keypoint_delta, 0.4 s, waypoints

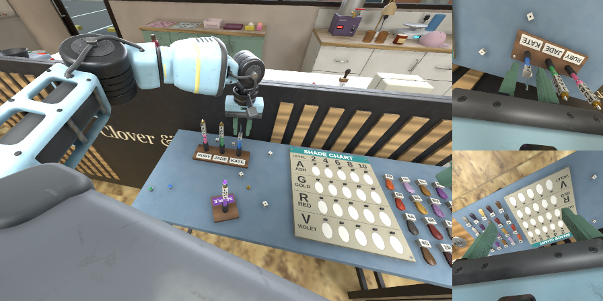R 383 207 115, 1 100 0, -92 0 38, 110. L 54 379 441, 0 100 0, -100 0 10, 31. Base. Head 22 47. Camera 1387, 0 73 68, 100 0 0

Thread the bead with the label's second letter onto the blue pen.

R500500500 L502523445501501486500501514 B500500500
